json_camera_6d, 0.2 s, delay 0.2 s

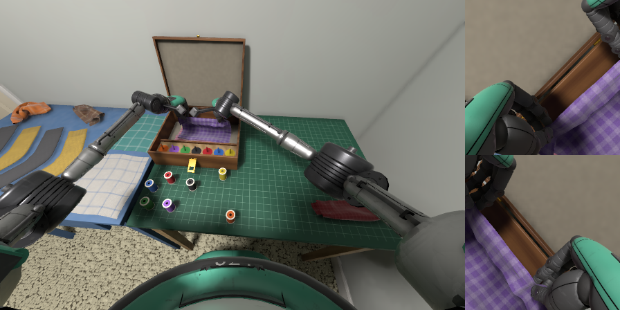R -59 -160 687, -1 41 91, -25 -88 40, 0, tips 15 39 125, 21 52 126, 4 50 125, -12 47 122, -28 49 109. L -217 -173 699, 3 41 91, -30 87 -39, 0, tips 16 -43 123, 21 -57 125, 5 -55 124, -13 -51 122, -28 -53 109. Base. Head 0 48. Camera 549, 0 -61 -79
{"right": {"position": [-0.059, -0.160, 0.687], "rotation": [-0.969, 0.221, -0.109, -0.246, -0.883, 0.399], "gripper": 0.000, "thumb": [0.015, 0.039, 0.125], "index": [0.021, 0.052, 0.126], "middle": [0.004, 0.050, 0.125], "ring": [-0.012, 0.047, 0.122], "little": [-0.028, 0.049, 0.109]}, "left": {"position": [-0.217, -0.173, 0.699], "rotation": [0.955, 0.257, -0.148, -0.295, 0.873, -0.387], "gripper": 0.000, "thumb": [0.016, -0.043, 0.123], "index": [0.021, -0.057, 0.125], "middle": [0.005, -0.055, 0.124], "ring": [-0.013, -0.051, 0.122], "little": [-0.028, -0.053, 0.109]}, "base": [0.000, 0.000, 0.000], "head": [0.000, 0.839]}

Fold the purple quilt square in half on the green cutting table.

{"right": {"position": [-0.058, -0.178, 0.690], "rotation": [-0.968, 0.236, -0.080, -0.249, -0.918, 0.308], "gripper": 0.000, "thumb": [0.016, 0.049, 0.122], "index": [0.020, 0.045, 0.123], "middle": [0.004, 0.049, 0.125], "ring": [-0.012, 0.046, 0.122], "little": [-0.028, 0.049, 0.109]}, "left": {"position": [-0.216, -0.191, 0.703], "rotation": [0.955, 0.271, -0.121, -0.295, 0.908, -0.298], "gripper": 0.000, "thumb": [0.016, -0.046, 0.122], "index": [0.020, -0.054, 0.124], "middle": [0.005, -0.055, 0.124], "ring": [-0.013, -0.051, 0.122], "little": [-0.028, -0.053, 0.109]}, "base": [0.000, 0.000, 0.001], "head": [-0.001, 0.839]}
